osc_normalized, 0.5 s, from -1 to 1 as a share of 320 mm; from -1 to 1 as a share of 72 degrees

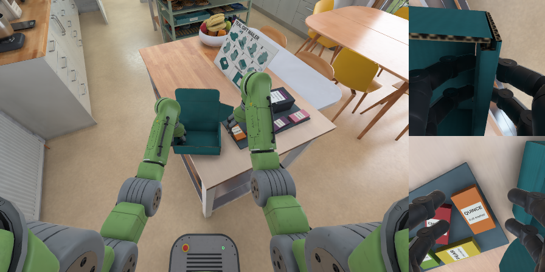R 558 -161 134, 7 0 -100, 0 100 0, 63, tips 18 -39 146, 18 40 147, -18 40 146, -18 -40 146. L 569 134 28, 10 0 -99, 0 100 0, 4, tips 19 13 145, 18 -7 143, -18 -8 143, -18 12 144. Base. Head 0 55. Camera 106 -1 731, 57 0 -82, 0 -100 0

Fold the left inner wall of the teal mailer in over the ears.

[-0.001, 0.001, 0.001, 0.001, 0.000, 0.000, -0.01, 0.000, 0.000, 0.000, 0.000, 0.000, 0.000, 0.000, 0.000, 0.000, 0.000, 0.000, 0.000, -0.001, 0.001, 0.000, 0.000, 0.000, 0.000, 1.00, 0.000, 0.000, 0.000, 0.000, 0.000, 0.000, 0.000, 0.000, 0.000, 0.000, 0.000, 0.000, 0.035, -0.221, 0.087, 0.000, 0.000]
